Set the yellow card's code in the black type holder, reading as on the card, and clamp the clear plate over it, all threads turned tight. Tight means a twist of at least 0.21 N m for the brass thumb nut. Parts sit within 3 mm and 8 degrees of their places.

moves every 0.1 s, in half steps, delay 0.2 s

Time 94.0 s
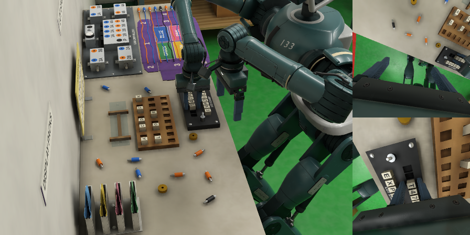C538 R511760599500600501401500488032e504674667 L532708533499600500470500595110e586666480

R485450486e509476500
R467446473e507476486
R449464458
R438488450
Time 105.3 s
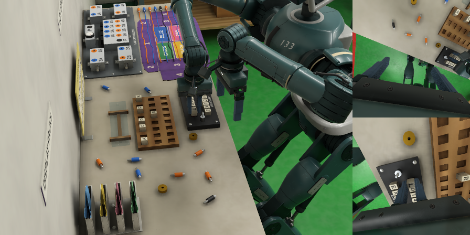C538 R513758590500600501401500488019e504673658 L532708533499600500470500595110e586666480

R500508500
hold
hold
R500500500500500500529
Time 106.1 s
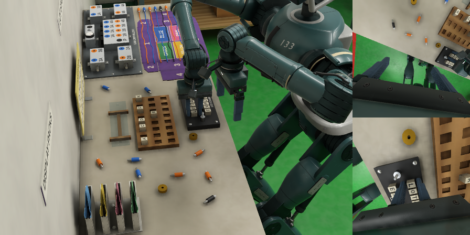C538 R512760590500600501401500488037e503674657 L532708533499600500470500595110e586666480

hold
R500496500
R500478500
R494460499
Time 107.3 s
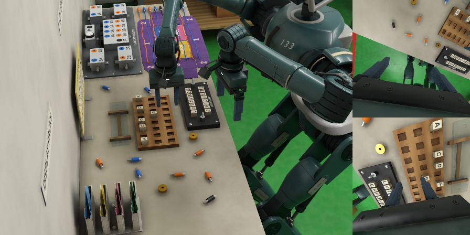C538 R484747587501600501401501488048e503674657 L532708533499600500470500595110e586666480

R393498488
R394498489
R403498489500500504500
R420502490
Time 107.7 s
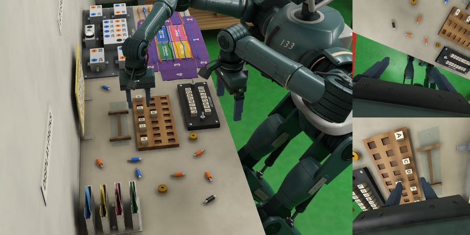C538 R461746584501600500401501488048e501681646 L532708533499600500470500595110e586666480

R450514493
R477526498
R492522498
R496514498
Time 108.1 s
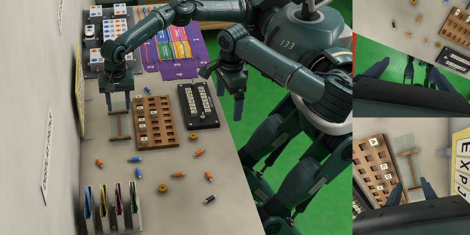C538 R450749582500600500401500488048e502688636 L532708533499600500470500595110e586666480

hold
hold
hold
R500508500500500500524
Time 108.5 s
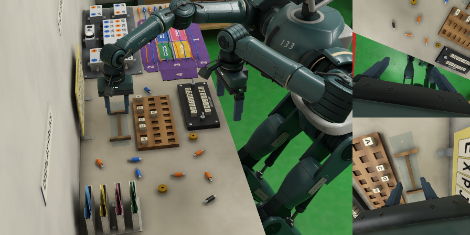C538 R449751582499600500401499488048e502689636 L532708533499600500470500595110e586666480

R501516498
R501524498
R501526498
R500528500
R500530500
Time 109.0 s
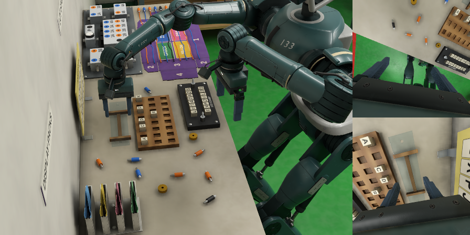C538 R449755582499600500401499488071e502691635 L532708533499600500470500595110e586666480

R500528500
R498520499
R500512500
R500506500
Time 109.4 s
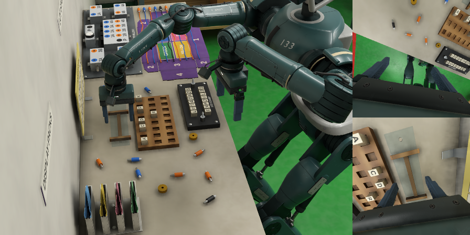C538 R449760582499600500401499488072e501694635 L532708533499600500470500595110e586666480

R500502500
hold
hold
R500500500501500498460
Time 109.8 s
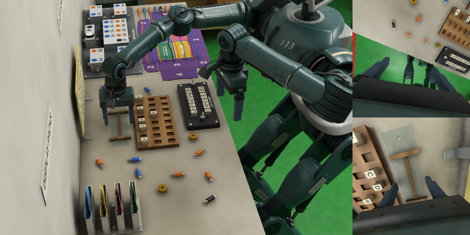C538 R449762582499600500401499488072e501695635 L532708533499600500470500595110e586666480

R500500500501500498460
R501500498500498500460
R500500500500500500460
R500500500500500500490
R500500500500500500490
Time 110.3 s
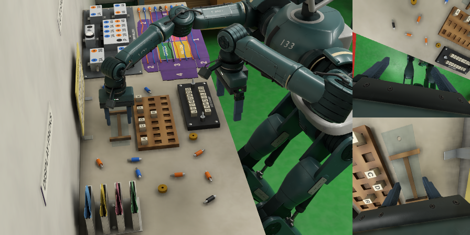C538 R449762582500600501401500488057e502695634 L532708533499600500470500595110e586666480

R500490500500500500490
R500472500
R506446501
R517424506e501446525
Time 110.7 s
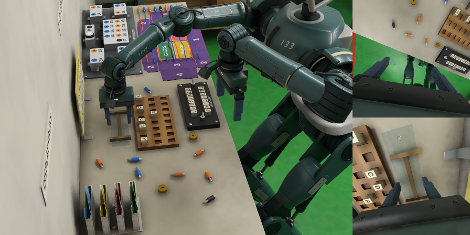C538 R449760582500600501401500488057e502694634 L532708533499600500470500595110e586666480

R535428515e501438549
R562454523e500444573
R583478531e502450583
R594490535e508458584
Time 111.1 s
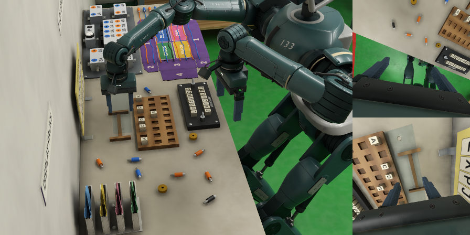C538 R455747584499600501401500488057e501682645 L532709532499600500470500595110e586666480

R602498536e511466579
R604500537e514470571
R602500536e516474563
R601502538e518478555
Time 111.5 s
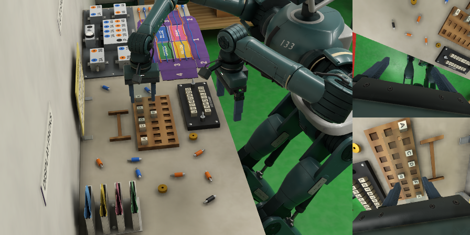C538 R478744593499600501401499488057e503673662 L532708533499600500470500595110e586666480

R603502539e519480552
R604500537499500497500e519482547
R601500536e518484540
R587502531e515488529
